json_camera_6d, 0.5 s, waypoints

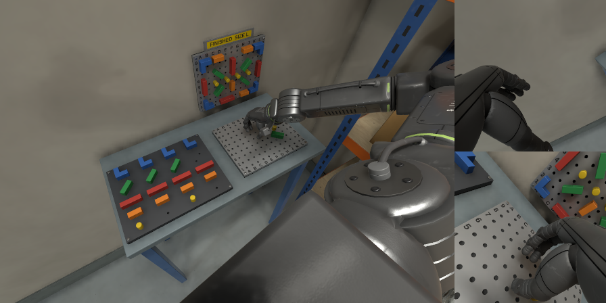R 88 -63 716, 0 58 81, -63 -63 45, 30, tips 12 18 104, 20 61 105, 5 60 105, -8 33 54, -18 33 50. L -426 77 281, 0 60 80, 62 62 -47, 81, tips 13 10 103, 18 -89 104, 3 -90 105, -11 -90 102, -24 -88 86. Base. Head -38 53. Camera 1480, 0 -60 -80
{"right": {"position": [0.088, -0.063, 0.716], "rotation": [-0.777, 0.512, -0.367, -0.630, -0.631, 0.453], "gripper": 0.030, "thumb": [0.012, 0.018, 0.104], "index": [0.020, 0.061, 0.105], "middle": [0.005, 0.060, 0.105], "ring": [-0.008, 0.033, 0.054], "little": [-0.018, 0.033, 0.050]}, "left": {"position": [-0.426, 0.077, 0.281], "rotation": [0.782, -0.496, 0.376, 0.623, 0.624, -0.472], "gripper": 0.081, "thumb": [0.013, 0.010, 0.103], "index": [0.018, -0.089, 0.104], "middle": [0.003, -0.090, 0.105], "ring": [-0.011, -0.090, 0.102], "little": [-0.024, -0.088, 0.086]}, "base": [0.000, 0.000, 0.000], "head": [-0.672, 0.924]}

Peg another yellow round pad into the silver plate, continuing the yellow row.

{"right": {"position": [-0.071, 0.053, 0.626], "rotation": [-0.572, 0.658, -0.490, -0.821, -0.462, 0.337], "gripper": 0.031, "thumb": [0.013, 0.018, 0.104], "index": [0.020, 0.062, 0.105], "middle": [0.005, 0.060, 0.105], "ring": [-0.008, 0.033, 0.054], "little": [-0.018, 0.033, 0.049]}, "left": {"position": [-0.427, 0.077, 0.281], "rotation": [0.782, -0.497, 0.376, 0.623, 0.625, -0.471], "gripper": 0.081, "thumb": [0.013, 0.010, 0.103], "index": [0.018, -0.089, 0.104], "middle": [0.003, -0.090, 0.105], "ring": [-0.011, -0.090, 0.102], "little": [-0.024, -0.088, 0.086]}, "base": [0.000, 0.000, 0.000], "head": [-0.672, 0.924]}
